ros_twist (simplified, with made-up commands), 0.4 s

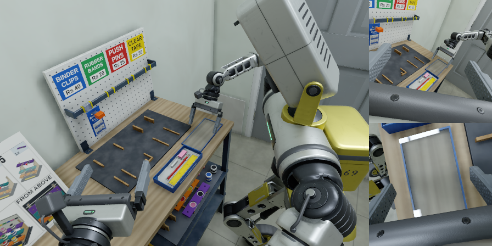R 309 -282 56, 24 46 -86, 89 -46 0, 110. L 448 222 363, 5 -100 -7, -99 -6 11, 110. Base. Camera 265 491 712, 12 -76 -63, -99 -11 -5

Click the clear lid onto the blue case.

right_twist: {linear: {x: -0.003, y: -0.015, z: -0.077}, angular: {x: 0.00, y: 0.00, z: 0.01}}
right_gripper: {position: 0.110}
left_twist: {linear: {x: 0.000, y: 0.000, z: 0.000}, angular: {x: 0.00, y: 0.00, z: 0.00}}
left_gripper: {position: 0.110}
cmd_vel: {linear: {x: 0.000, y: 0.000}, angular: {z: 0.000}}
